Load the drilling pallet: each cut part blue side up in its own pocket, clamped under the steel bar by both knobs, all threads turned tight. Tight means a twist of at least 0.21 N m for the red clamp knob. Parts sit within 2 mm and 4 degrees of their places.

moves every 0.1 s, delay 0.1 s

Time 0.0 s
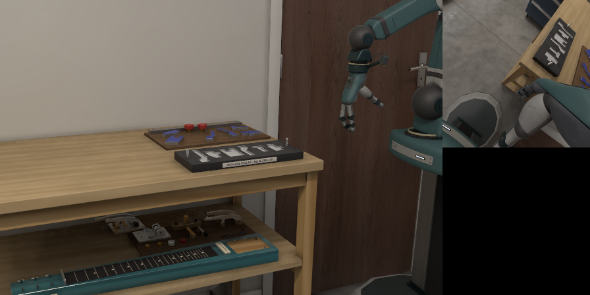C515 R610586663555582516422558477096t515488623i521606624m504606625e683495688

hold
R505498509502504501500
R512495523505510502500
R520492535507515503500
R526492539509516503500
R531492539510516503500
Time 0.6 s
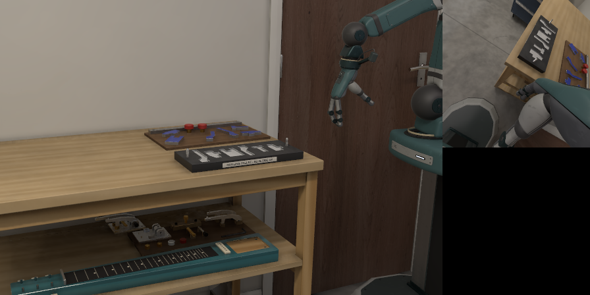C515 R600584671549587505414550490096t515488623i521606624m504606625e682495685

R536491538510516502500
R540491536510516501500
R544492535510516501500
R547492531510515500500
R550492528510515500500
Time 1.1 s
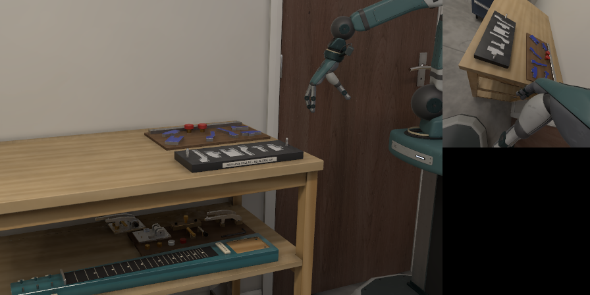C515 R585580693534594494407534516096t515488623i521606624m504606625e678494682

R552492524510515499500
R553492521510515499500
R555492518509515498500
R556493514509515498500
R557493510509514497500
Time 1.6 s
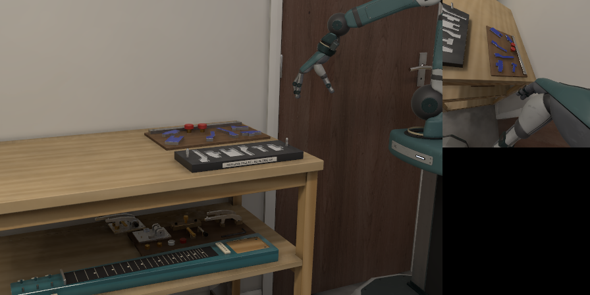C515 R579576720517598491411519542096t515488623i521606624m504606625e674494680

R557493507508514496500
R558494504507514496500
R558494501507514496500
R555494497507513496500
R550495495506511496500
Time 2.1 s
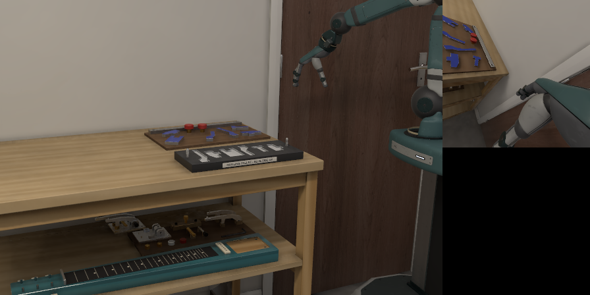C515 R581573747503600496423505563096t515488623i521606624m504606625e670494681

R537496495504508496500
R520498496
R507499497501501499500
hold
R501500500
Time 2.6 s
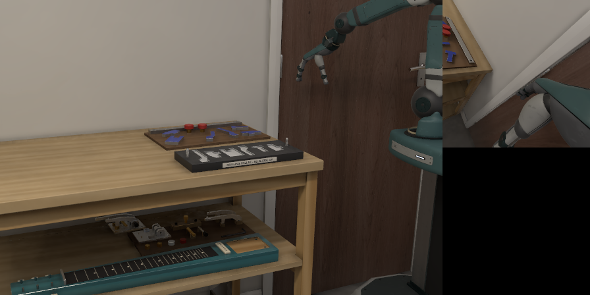C515 R584572756500600500427500569096t515488623i521606624m504606625e669493681

hold
R500499500
R500494500e500495500
R500486500e500486500
R500478500e500479500
R500474500e499477499
R500474500e499478499
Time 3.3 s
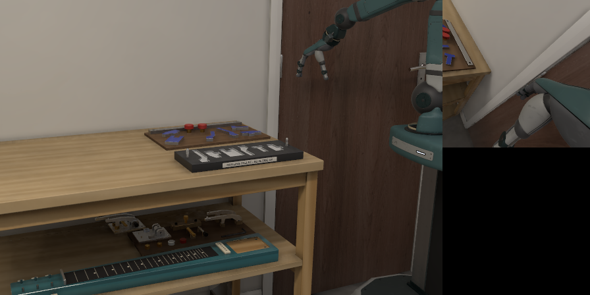C515 R584565756500600500427500569096t515488623i521606624m504606625e669486681

R500476500e500479499
R500479500e500479500
R500482500e500479501
R500488500e501480502
hold
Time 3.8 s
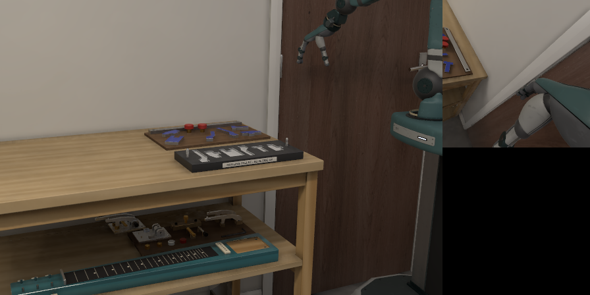C515 R584554756500600500427500569096t515488623i521606624m504606625e669476681

R500499500
hold
hold
hold
B500500501
B500500507
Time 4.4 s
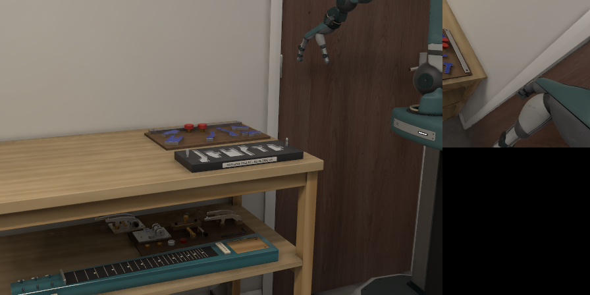C515 R584553756500600500427500569096t515488623i521606624m504606625e669475681

B500500516
B500500527
B500500536
B500500545
R499500500 B500500553
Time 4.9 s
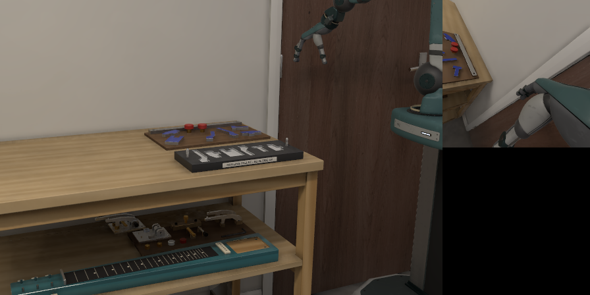C515 R579553748500600500422500562096t515488623i521606624m504606625e670475680

B500500560
B500500567
B500500572
B500500578
B500500581
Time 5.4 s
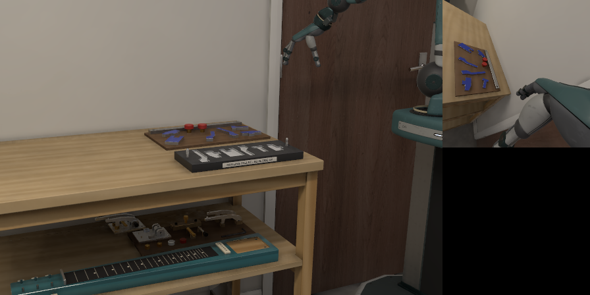C515 R567553723500600500410500543096t515488623i521606624m504606625e672475677

B500500584
B500500586
R499500501 B500500587
B500500585
B500500583
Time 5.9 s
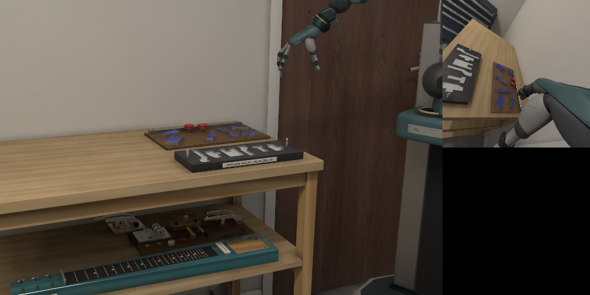C515 R562553687500600500401500513096t515488623i521606624m504606625e676475675

B500500579
B500500575
R500500500 B500500570
B500500565
B500500557
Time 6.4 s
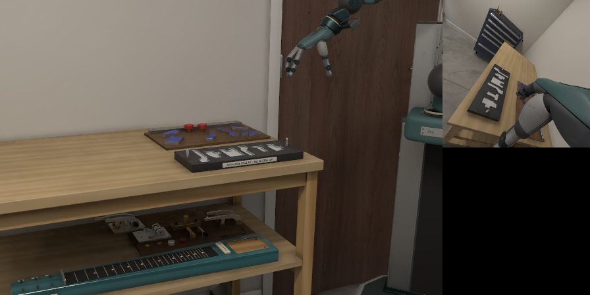C515 R567553655500600500401500486096t515488623i521606624m504606625e679475674

R500500500 B500500549
B500500540
R501499500 B500500531
B500500521
B500500512
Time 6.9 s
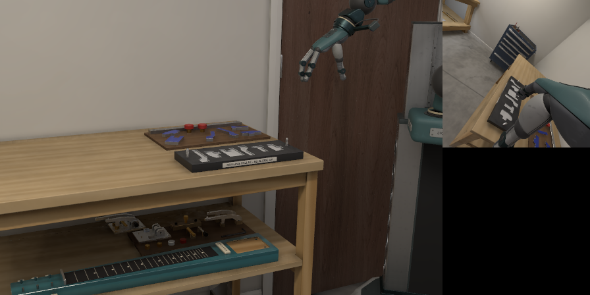C515 R573553638500600500404500471096t515488623i521606624m504606625e681475674

R500500500 B502500504
B508500500
R500501500 B516500500
B526500501
B534500502
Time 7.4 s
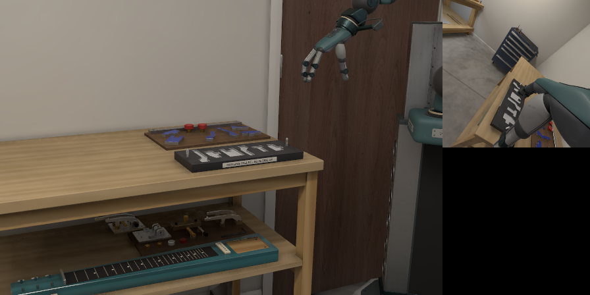C515 R573553633500600500405500470096t515488623i521606624m504606625e680475669

B542500502
B549500503
B556500504
B562500504
B566500504
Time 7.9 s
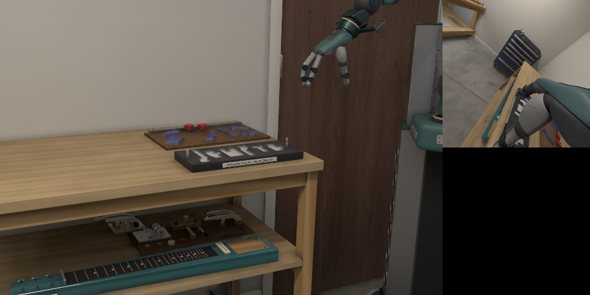C515 R568553608500600500405500469096t515488623i521606624m504606625e674475643

B570500505
B573501505
B574501505
B574500504
B573500503
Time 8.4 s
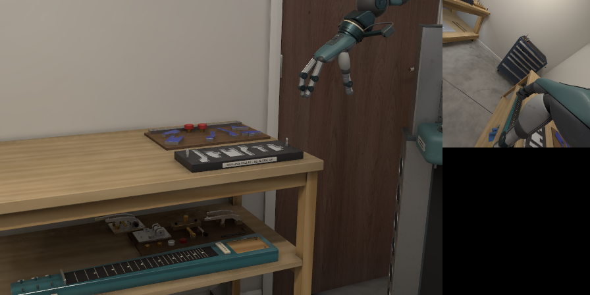C515 R562553570500600500405500467096t515488623i521606624m504606625e667475606

B571500504
B568500505
B564500504
B559500504
B553500504
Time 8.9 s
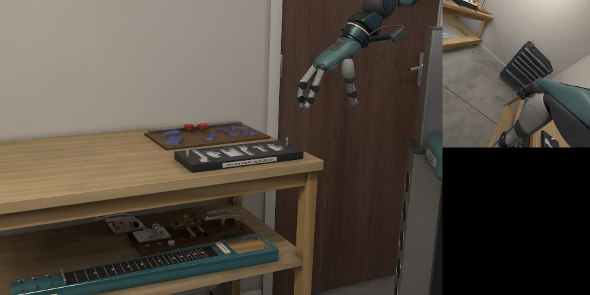C515 R556553533500600500406500466096t515488623i521606624m504606625e661475573

B546500503
B538500503
B530500502
B522500502
B513500501
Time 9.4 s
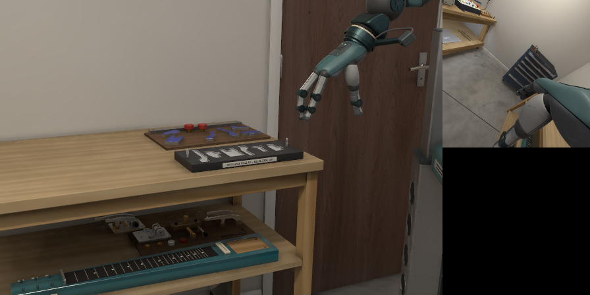C515 R553553512500600500406500465096t515488623i521606624m504606625e658475554

B504500499
B500500494
B499500486
B500500478
R500500501 B500500470
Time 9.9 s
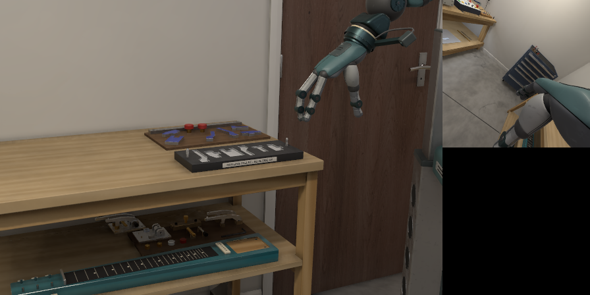C515 R551553512500600500405500467096t515488623i521606624m504606625e657475553

B500500463
B500500457
R501500500 B500500450
B500500444
B500500438
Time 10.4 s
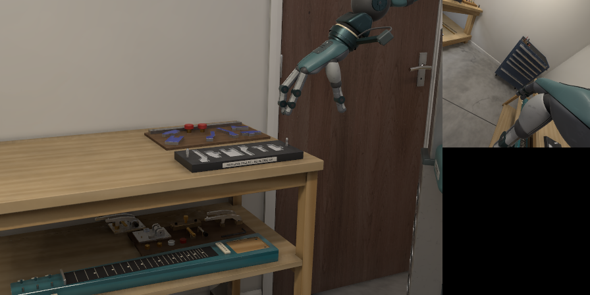C515 R544553529500600500402500482096t515488623i521606624m504606625e655475553

R500500499500500500500 B500500433
B500500428
B500500423
R501500500 B500500420
B500500418
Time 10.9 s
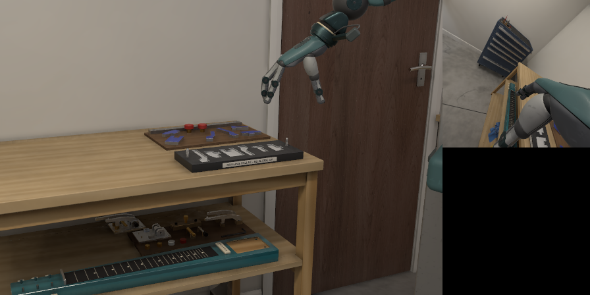C515 R538553559500600500400500507096t515488623i521606624m504606625e652475554

B500500415
B500500412
B500500411
B500500411
B500500412
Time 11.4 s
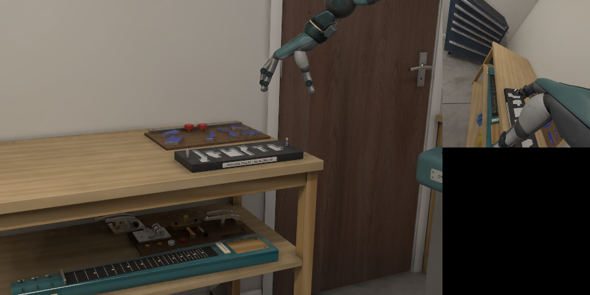C515 R542553595500600500407500538096t515488623i521606624m504606625e648475556

B500500414
B500500415
B500500417
B500500420
B500500425
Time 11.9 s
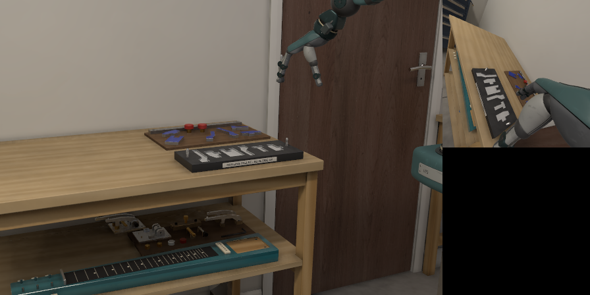C515 R556553629500600500423500564096t515488623i521606624m504606625e645475559

B499500430
B499500434
B500500439
B501500445
B500500453
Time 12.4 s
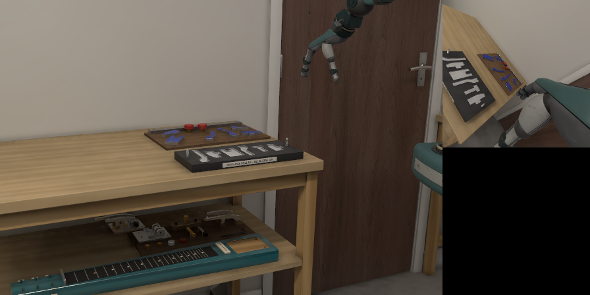C515 R574553651500600500441500580096t515488623i521606624m504606625e644475562

R500500500 B500500459
B500500467
B500500474
R499500501 B500500481
B500500489
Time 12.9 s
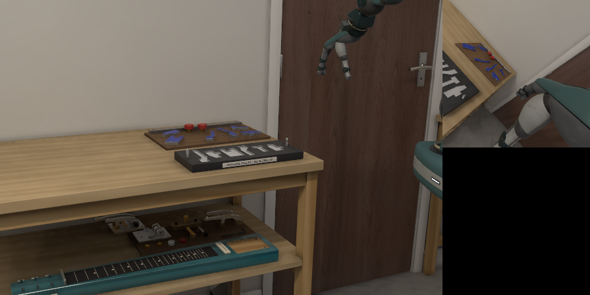C515 R585553661500600500451500587096t515488623i521606624m504606625e644475564

hold
hold
B500500500
Ri499500500m500496500
Ri497500500m500476497
Ri496500500m501449480
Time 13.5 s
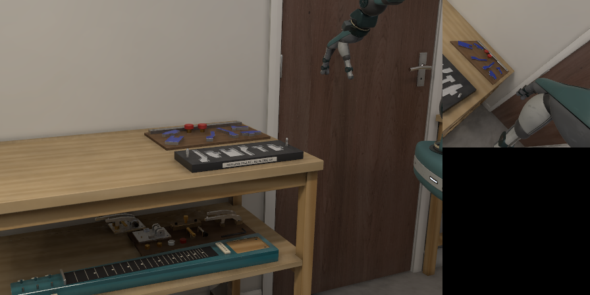C515 R586553662500600500452500588096t515488623i521606624m504604625e643475564

Ri495500500m502444456
Rm502463456
Rm501486471
hold
Rm500499494
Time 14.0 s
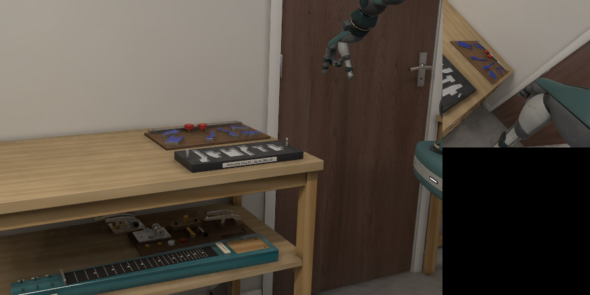C515 R586553662500600500452500588072t515488623i515605624m506544579e643475564

Rt500501501i500498501
R502505510498499501500t500511502i500483502
R504514526496498503500t500511501
R506522541493496504500t500513501
R507526548492495505500t500509500i500491499
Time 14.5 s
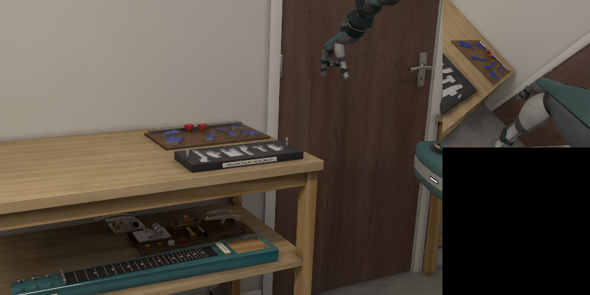C515 R581557666502600496451505587056t515496624i515590626m506544574e637475575

R505526551492495504500i500490499
R503526552492496504500t500503498i500491500
R502527553492496504500t500508499
R500527553492496504500t500511500
R499526552492496504500t500505500i500494499
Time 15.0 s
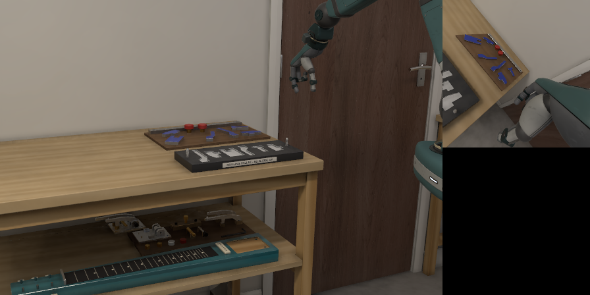C515 R559570680513597481445523580038t515508624i515579626m506544574e617486602

R497526552492495504500t501517499i502481497m500500497
R496524549493496503500t500504500i500495500m501500500
R496521543494496503500t500501500i500506501m500500501
R497514529
R498506513499499500500i499508500
